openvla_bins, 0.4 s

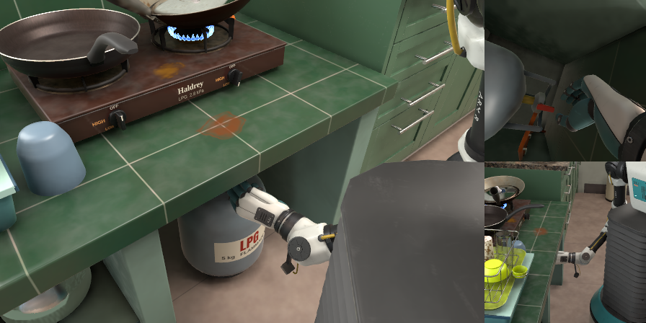R 8 60 875, -19 -55 81, -95 -11 -30, 30, tips 15 25 124, 21 69 125, 4 69 125, -12 70 122, -27 72 109. Camera 1041, 2 -76 -64

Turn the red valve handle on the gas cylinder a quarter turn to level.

127 128 135 108 135 142 79 128 128 128 128 128 128 128 128 128 128 128 128 128 128 128
